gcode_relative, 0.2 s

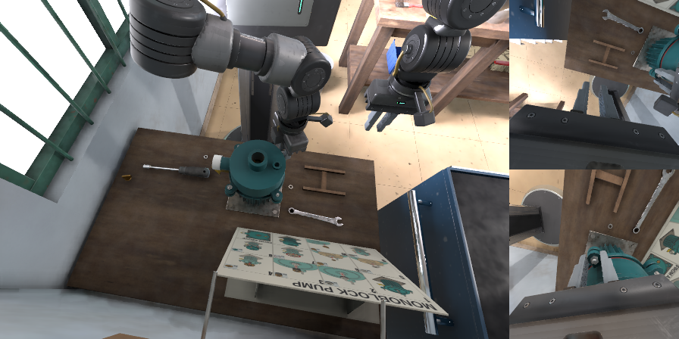R 411 55 160, 0 0 -100, 94 33 0, 23. L 408 259 282, -1 0 -100, -11 -99 0, 19. Base. Camera 770 -37 758, -45 1 -89, -1 100 1

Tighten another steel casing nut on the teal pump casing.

T1 G91 G1 X0.0 Y0.0 Z0.0 A0.0 B0.0 C0.0 S27.0
